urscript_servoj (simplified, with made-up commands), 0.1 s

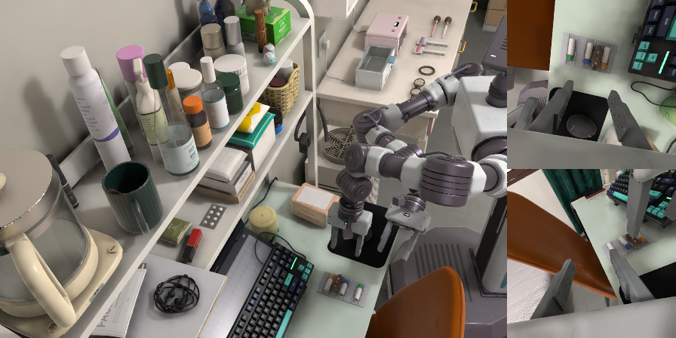R joints 76 -17 -84 107 -46 -60 -61, 360 358 109, 43 81 -41, 86 -50 -10, 60. L joints -43 140 42 111 -72 19 38, 484 341 104, 7 17 -98, 93 -37 0, 60. Torso joints 521. Camera 540 1176 1248, 14 -70 -69, -99 -10 -11
right: servoj([1.3258, -0.2969, -1.4595, 1.8635, -0.7949, -1.0468, -1.0597])
right: rq_move(108)
left: servoj([-0.7484, 2.4513, 0.7381, 1.9327, -1.2608, 0.3271, 0.6593])
left: rq_move(109)
set_torso([0.521])

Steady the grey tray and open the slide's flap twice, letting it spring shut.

halt
